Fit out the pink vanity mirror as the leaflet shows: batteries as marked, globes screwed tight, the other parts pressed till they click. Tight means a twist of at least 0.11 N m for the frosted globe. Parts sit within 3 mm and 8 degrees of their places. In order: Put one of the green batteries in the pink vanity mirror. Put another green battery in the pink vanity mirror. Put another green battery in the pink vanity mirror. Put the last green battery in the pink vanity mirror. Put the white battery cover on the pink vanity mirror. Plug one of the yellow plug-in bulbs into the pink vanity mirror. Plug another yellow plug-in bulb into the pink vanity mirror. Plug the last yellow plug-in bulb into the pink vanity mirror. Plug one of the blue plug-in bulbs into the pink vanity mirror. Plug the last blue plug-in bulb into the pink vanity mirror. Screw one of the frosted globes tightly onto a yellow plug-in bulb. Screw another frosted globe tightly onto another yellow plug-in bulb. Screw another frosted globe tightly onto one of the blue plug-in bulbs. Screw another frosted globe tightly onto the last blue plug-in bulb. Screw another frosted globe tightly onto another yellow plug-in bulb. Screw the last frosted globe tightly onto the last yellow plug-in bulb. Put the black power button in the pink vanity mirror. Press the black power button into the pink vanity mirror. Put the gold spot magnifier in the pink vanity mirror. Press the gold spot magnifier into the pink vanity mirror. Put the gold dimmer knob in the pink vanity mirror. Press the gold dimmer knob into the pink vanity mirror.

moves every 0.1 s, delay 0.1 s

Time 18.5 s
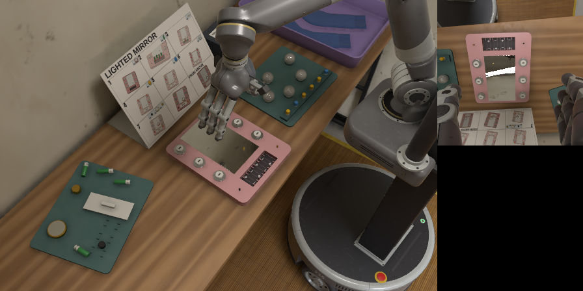C555 R512744450500600500432500427152t500408676i530590678m500590678r470590678e605659480

hold
R500497500
R500490500e500491500
R500482500e500482500
R501477500e500478500
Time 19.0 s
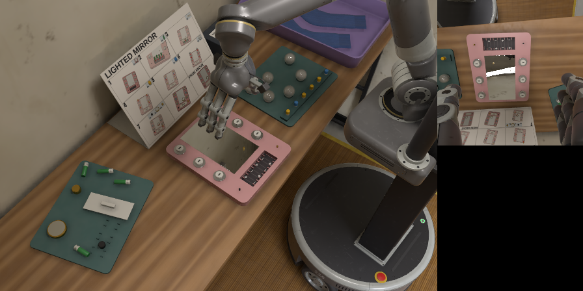C555 R512741450500600500432500427152t500408676i530590678m500590678r470590678e606658480

R501476500e501479500
R500479500e500480500
R500486500e499480500
R500494500
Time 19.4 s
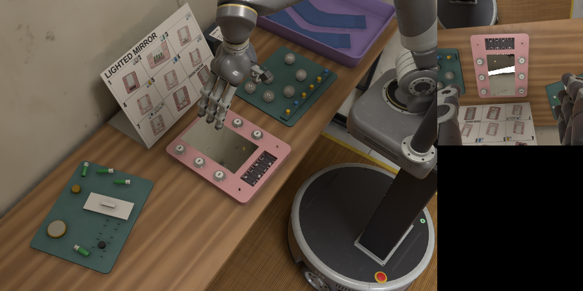C555 R513731450500600500432500427152t500408676i530590678m500590678r470590678e606648480

hold
hold
R500499501
hold
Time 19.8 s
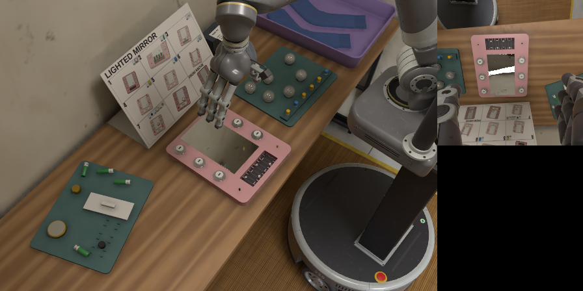C555 R512730450500600500432500427152t500408676i530590678m500590678r470590678e605645480

hold
B500500496
B500500488
B500500480
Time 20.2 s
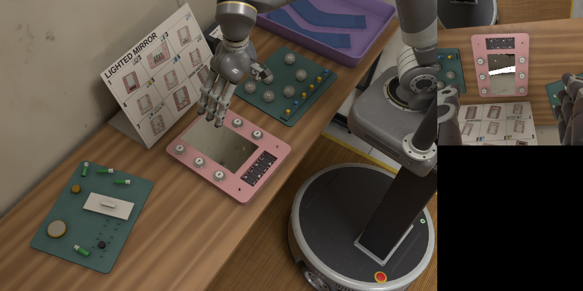C555 R512730452500600500431500427152t500408676i530590678m500590678r470590678e606645480

B500500473
B500500465
R500500501 B500500458
B500500452
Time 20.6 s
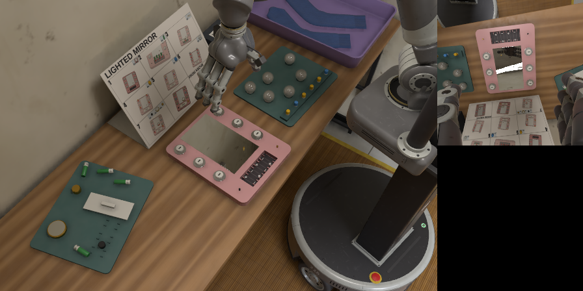C555 R511730465500600500425500434152t500408676i530590678m500590678r470590678e607645484

B500500446
B500500440
B500500435
R501499501 B500500431
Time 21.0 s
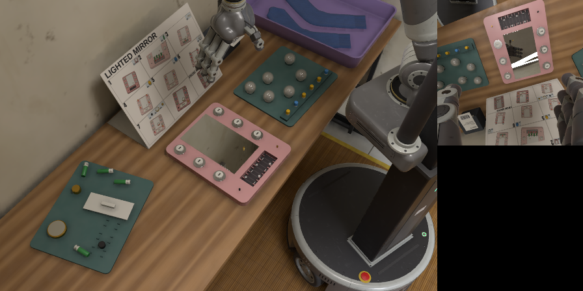C555 R513730490500600500415500448152t500408676i530590678m500590678r470590678e610645492

B500500428
B500500424
B500500421
R500500501 B500500420
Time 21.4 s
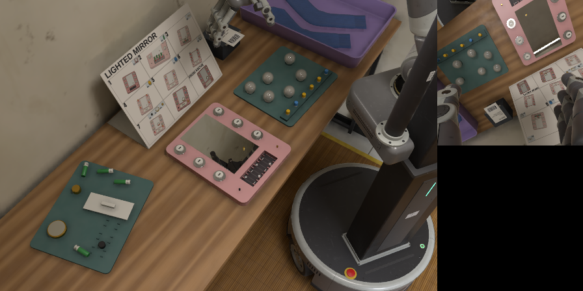C555 R521730521500600500405500469152t500408676i530590678m500590678r470590678e616645501

B500500419
B500500418
B501500418
B501500419
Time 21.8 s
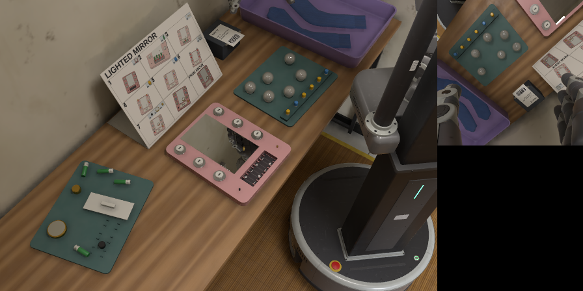C555 R539730553500600500400500493152t500408676i530590678m500590678r470590678e625645510

B500500421
B500500424
B500500428
B500500431
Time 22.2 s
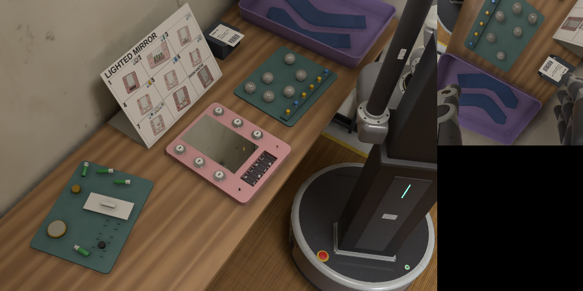C555 R562730578500600500401500517152t500408676i530590678m500590678r470590678e636645516

B500500436
R500500499 B500500441
B500500447
B500500453
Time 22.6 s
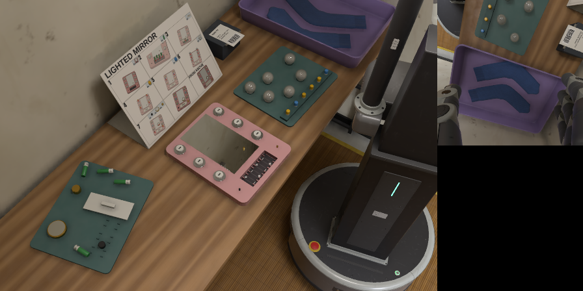C555 R585730594500600500407500536152t500408676i530590678m500590678r470590678e645645518

B500500460
R499499499 B500500467
B500500474
B500500481
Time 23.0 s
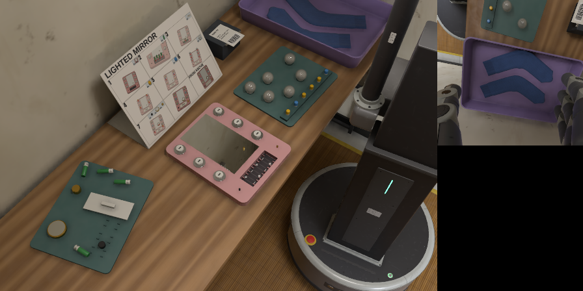C555 R599730601500600500411500546152t500408676i530590678m500590678r470590678e652645519

B500500489
R499500500 B499500496
B495500499
B488500498
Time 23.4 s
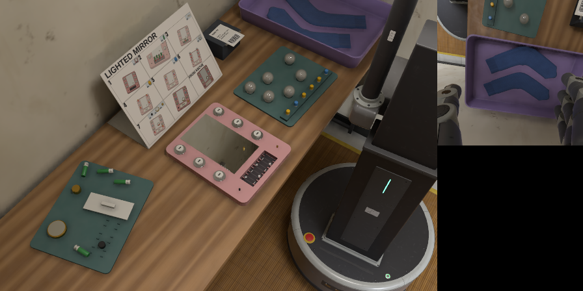C555 R603730603500600500413500549152t500408676i530590678m500590678r470590678e653645519

B479500496
B471500494
B464500492
B458500490
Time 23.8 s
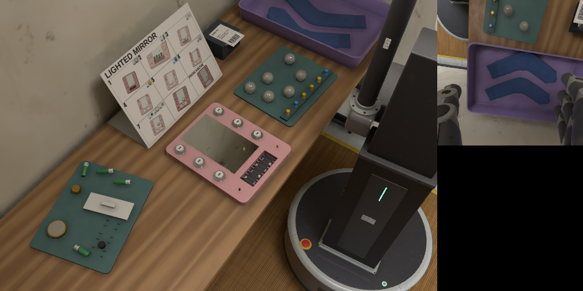C555 R600730594500600500414500550152t500408676i530590678m500590678r470590678e650645512

R500500499 B452501488
B446501486
B442501487
B437501487
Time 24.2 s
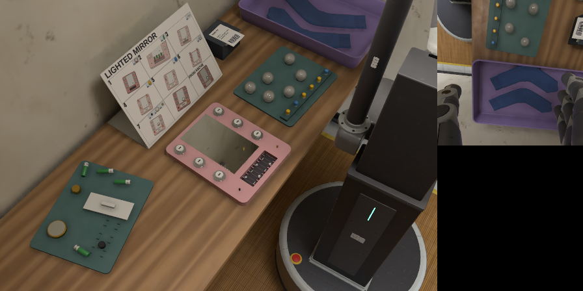C555 R593730577500600500416500554152t500408676i530590678m500590678r470590678e641645494

B434501486
B432501485
B430501484
B430501484
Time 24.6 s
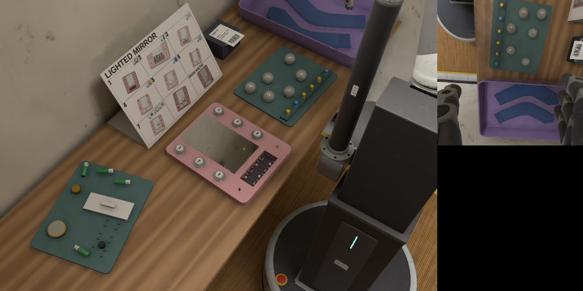C555 R583730554500600500418500557152t500408676i530590678m500590678r470590678e627645470

B430501484
B432501485
B434501485
B438501486
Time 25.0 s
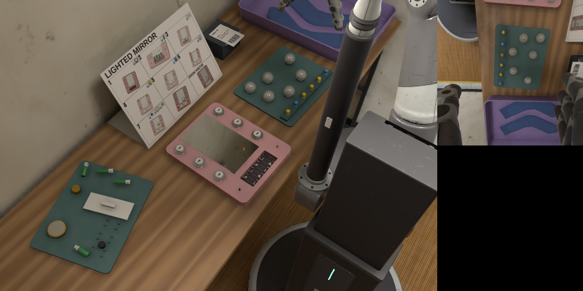C555 R572730531500600500421500561152t500408676i530590678m500590678r470590678e612645444

B442501487
B447501488
B451501489
B457500491
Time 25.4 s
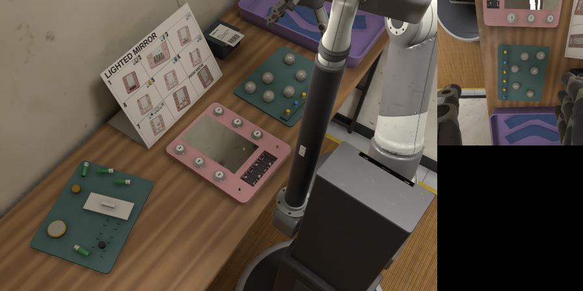C555 R562730513500600500424500565152t500408676i530590678m500590678r470590678e598645424

B465500493
B472500493
B480500495
B487500497
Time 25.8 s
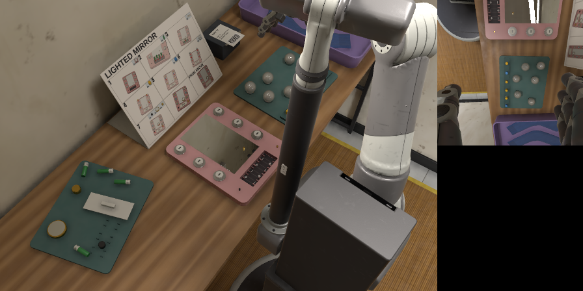C555 R556730502500600500425500566152t500408676i530590678m500590678r470590678e588645411

hold
B500500504
B501500513
B501500522
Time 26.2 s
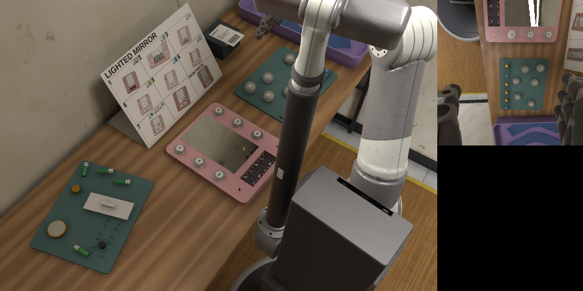C555 R553730501500600500425500566152t500408676i530590678m500590678r470590678e586645409

R498499499 B501500531
B502500541
B502500549
R499500499 B502500555
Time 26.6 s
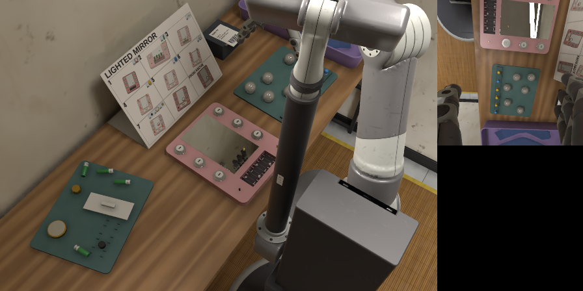C555 R539730498500600500418500557152t500408676i530590678m500590678r470590678e582645410

B503500561
R499500499 B503500567
B503500573
B503500576
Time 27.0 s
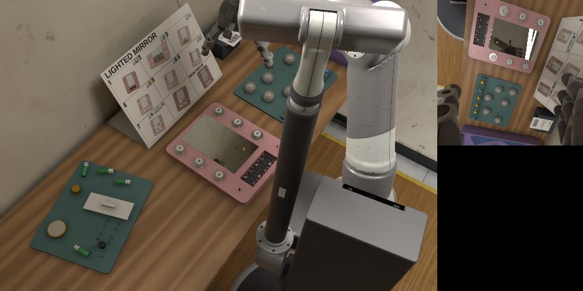C555 R513730489500600500408500540152t500408676i530590678m500590678r470590678e573645411

B503500578
B503500579
B503500580
B503500579
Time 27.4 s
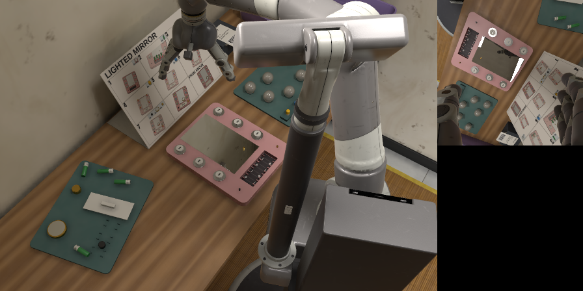C555 R484730471500600500401500517152t500408676i530590678m500590678r470590678e562645410

B503500578
B503500575
B503500570
B503500565
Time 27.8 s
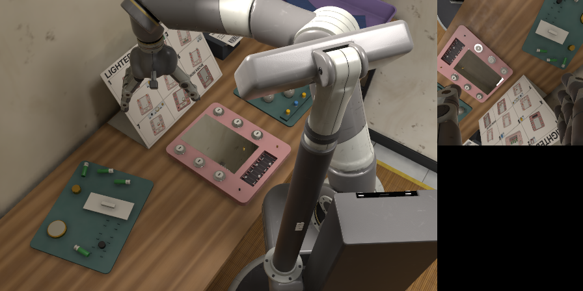C555 R462730447500600500400500494152t500408676i530590678m500590678r470590678e551645406

B502500559
B502500552
B502500545
B502500537
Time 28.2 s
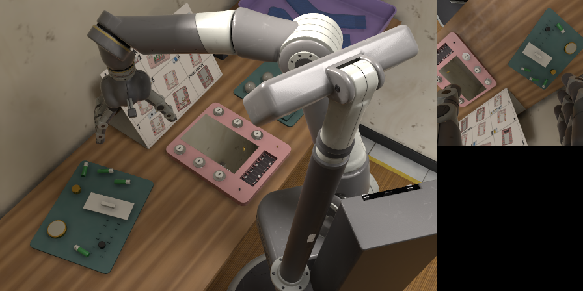C555 R449730427500600500403500476152t500408676i530590678m500590678r470590678e543645401

R501500501 B501500527
B500500518
B500500509
R500500502
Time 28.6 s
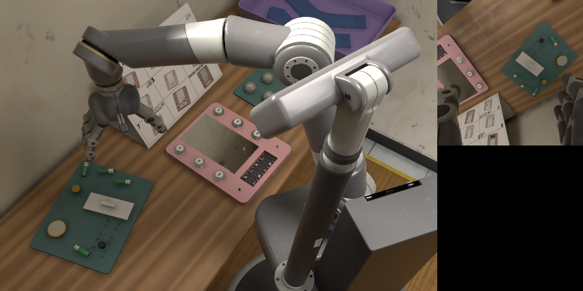C555 R445730417500600500405500469152t500408676i530590678m500590678r470590678e540645398

R500500502
hold
hold
hold
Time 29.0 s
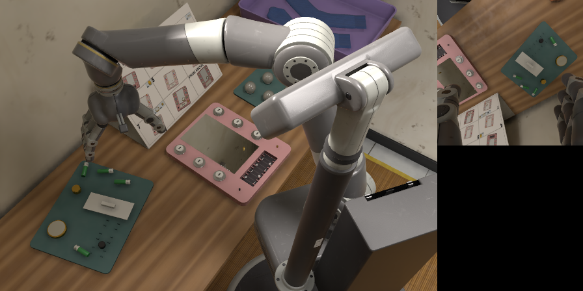C555 R444730418500600500405500469152t500408676i530590678m500590678r470590678e540645398

Ri500507497r500507497
Ri500517491r500517491
Ri500523487r500523487
Ri500522486r500522486
Ri500516489r500516489
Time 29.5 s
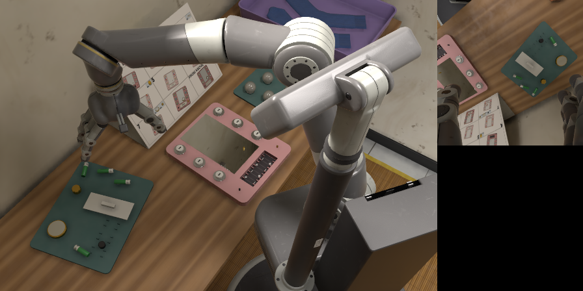C555 R444730418500600500405500469152t500408676i530604671m500590678r470604671e540645398

Ri500511492r500511492
Ri500507495r500507495
Ri500505496r500505496
R499501499t500505500m500495500
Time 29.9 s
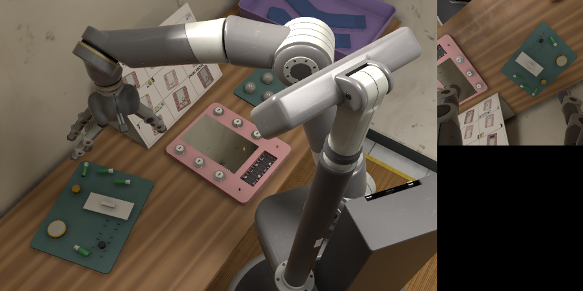C555 R444730418500600500405500469152t500407676i530623658m500590678r470623658e540645398

R497504497500499500500t500512500m500488500
R495508495500497500500
R491515491500495501500t500510499m500490499
R487521487500493501500t500508499m500490499
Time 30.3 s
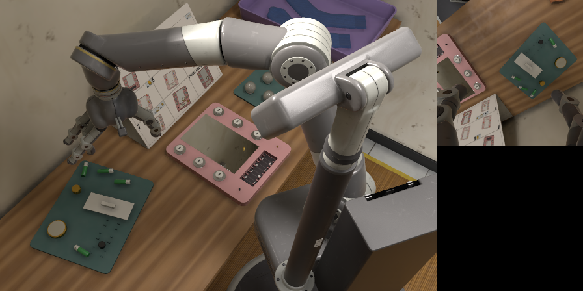C555 R443733416500600500406500466137t500418676i530624657m500578679r470624657e539646399

R483527483499491501500t500507500m500489500
R480531481499490502500t500507500m500488500
R480533481499489502500t500507500m500487500
R480532481499489502500t500507500m500488500
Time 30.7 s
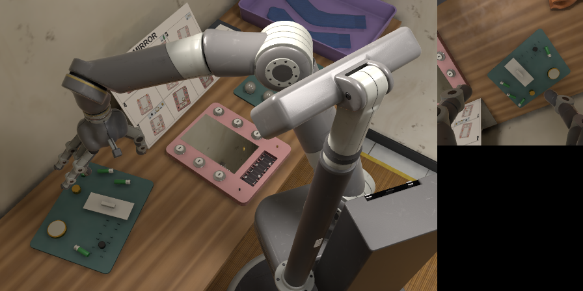C555 R435746408499600499412498453115t500427676i530624657m500565678r470624657e532649401

R480532480499489502500t500508500m500488500
R480532480499490502500t500508499m500488500
R480532481499490503500t500509500m500488496
R480532481499489503500t500509500m500488491
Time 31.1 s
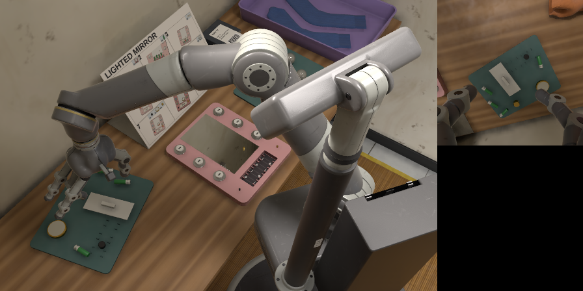C555 R426760400497600497420496440092t500435676i530624657m500550678r470624657e522656403

R480532481499489502500t500510500m500487484
R480532480499489502500t500510500m500488486
R480532480499489502500t500510500m500489491
R480532481499490502500t500511494m500490497
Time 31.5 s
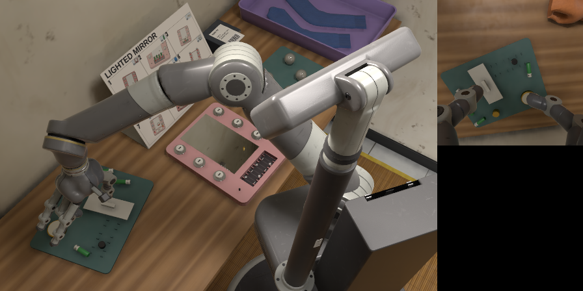C555 R416776390496600494433493426062t500447676i530624657m500532661r470624657e508667405

R479532481499490502500t500512489m500489499
R480531481499490502500t500512485m500495499
R483527484499491502500t500513486m500495500
R486522487499493502500t500510491m500497500
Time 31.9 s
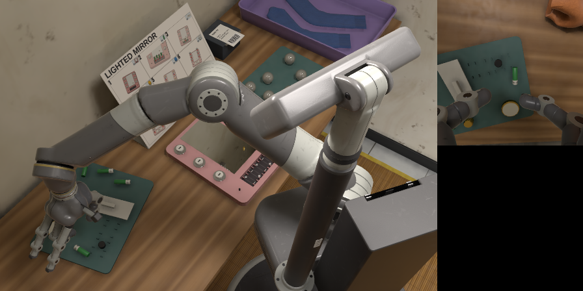C555 R408788382496600493444491418040t500461664i530624657m500524660r470624657e500675404

R490516491499495501500t500508496
R494510495499497501500t500505499
R498504498500498501500t500505501
Rt500507501
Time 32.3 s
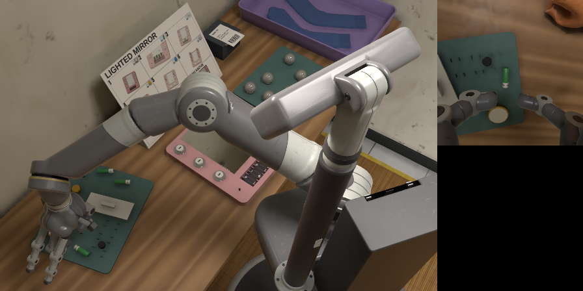C555 R404795379495599491450490414027t500470657i530624657m500521660r470624657e495682403

hold
Rt500502500
R500501500t500500499i500498502m500496499r500498502
R500506500i500500501m500499499r500500501
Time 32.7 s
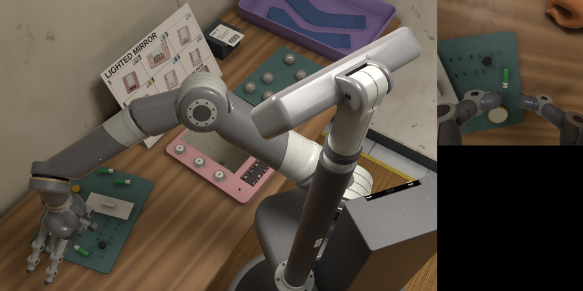C555 R404795379495599491450490414022t500475658i530624657m500521660r470624657e495682403

R500513500500501500500t500502499i500496503m500496498r500496503
R500521501t500502501i500501499m500502501r500501499
R500528501m500502501
R499532501499501501500i500503497r500503497
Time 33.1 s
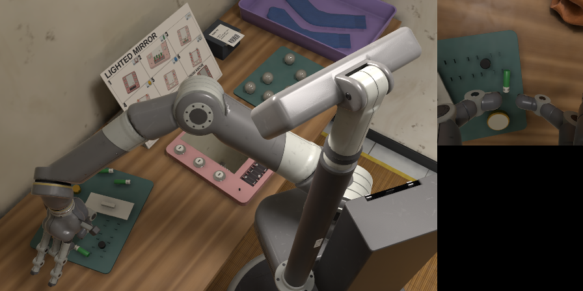C555 R404802379495600491449490414019t500476658i530620661m500519659r470620661e493685403

R500531500t500501500i500505496r500505496
R500523500
R500515499t500506499i500504496m500495500r500504496
R501509500i500503497r500503497
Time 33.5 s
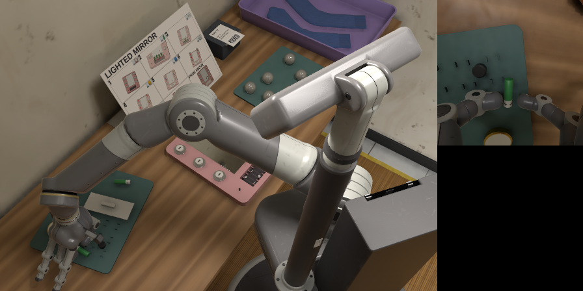C555 R404814379494599490449489415020t500477658i530622659m500520660r470622659e489692404

R501506501t500505500
Rt500503500m500495500
Rt500503500m500495500
R500500500t500503500m500495500
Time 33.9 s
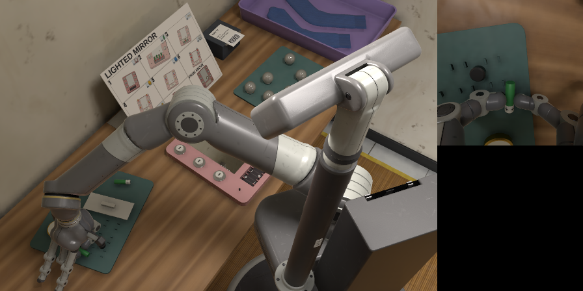C555 R404816379494599490449489415009t500482658i530621660m500515660r470621660e489693404

R500500500t500500499i500503497m500499499r500503497
Rt500501498i500499501m500497497r500499501
Ri500496504r500496504
Rt500504499i500494505m500495498r500494505
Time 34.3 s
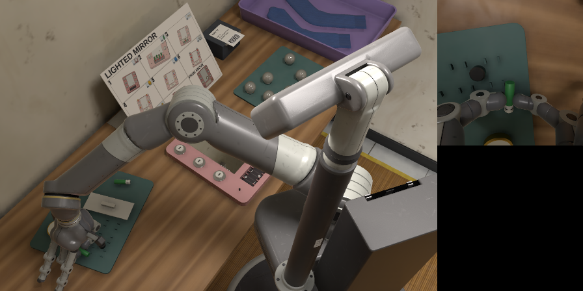C555 R404816379494599490449489415007t500482658i530620662m500513659r470620662e489693404

R500499500i500494505r500494505
R500497500t500503499i500494504r500494504
R500493500
R501488500t500503498i500497502m500495498r500497502
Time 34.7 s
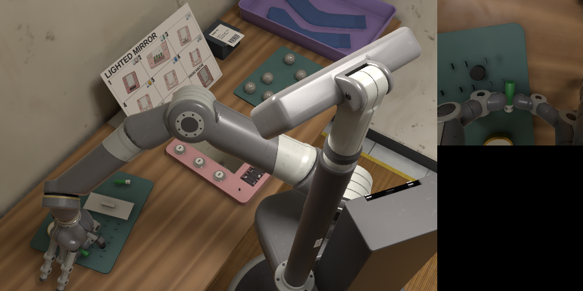C555 R404815379494599491449489415006t500483658i530612667m500513660r470612667e489693404

R502482501i500495503r500495503
R507471503i500494504r500494504
R514460507
R527456512499501500500
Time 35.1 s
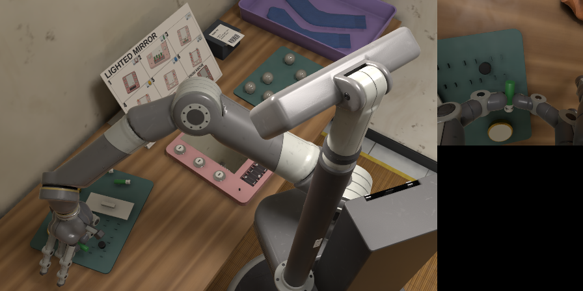C555 R407803380494599491449489415006t500483658i530606671m500513660r470606671e495684405

R538458518499502500500
R548469524499502500500
R554481526498501500500
R557492527497501500500
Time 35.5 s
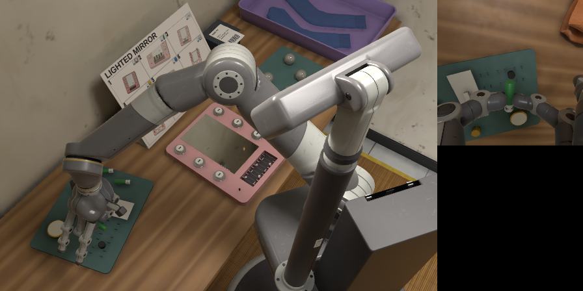C555 R423789389492599490447487416006t500483658i530605672m500513660r470605672e508669410

R558498528498502500500
R557500527498502500500
R557500527498502500500
R557500528498502500500
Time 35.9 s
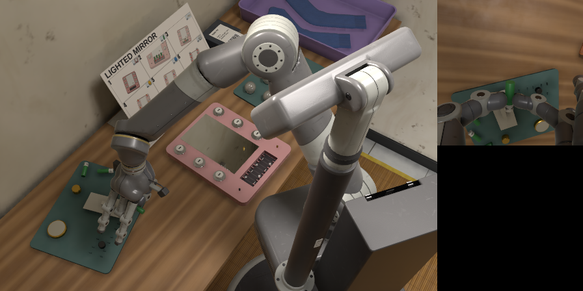C555 R448788400490599487445483418006t500483658i530605672m500513660r470605672e528657415

R557500527498502500500
R556500526
R555501526498501499500
R554501526498502500500e532488490
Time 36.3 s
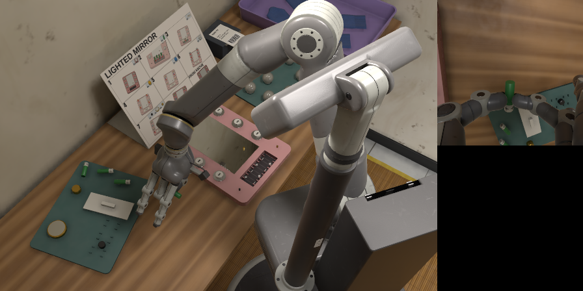C555 R473788412488598485444481419006t500483658i530605672m500513660r470605672e547649416

R554500526498502500500e527487481
R555500526498502500500e525489482
R556500527498502500500
R556500528498501501500
